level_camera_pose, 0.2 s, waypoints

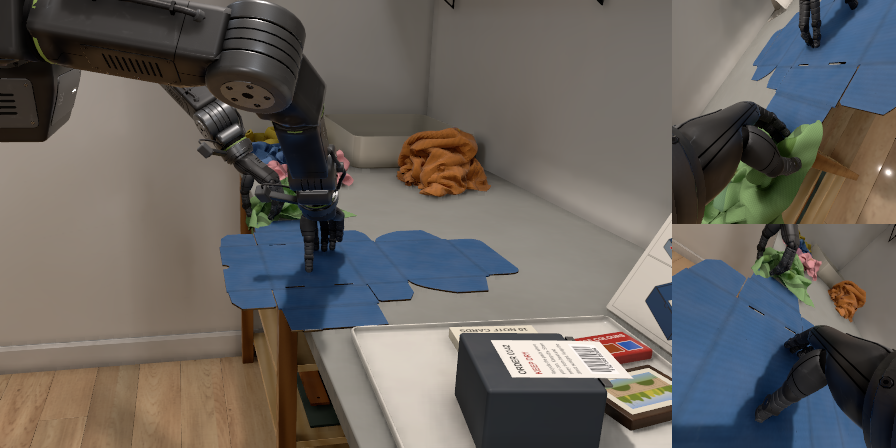R -26 377 1083, 1 100 4, 14 -4 99, 81, tips 13 -11 103, 18 89 104, 4 90 106, -11 90 102, -24 88 86. L -139 370 1312, -1 100 0, -98 -1 22, 31, tips 13 -17 105, 18 -62 106, 3 -60 106, -11 -58 102, -23 -61 92. Base. Camera 390, 1 28 96, 100 -3 0
R494594521501600504514496599081t500500500i500500500m500500500r500500500l500500500 L465592578499600500402499522031t500500500i500500500m500500500r500500500l500500500 B500500500

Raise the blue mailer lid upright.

R494596521501600503514497599073t501504502m499501499 L465593578499600500402499522020t500495499i500507499m500506500r501505500l500505500
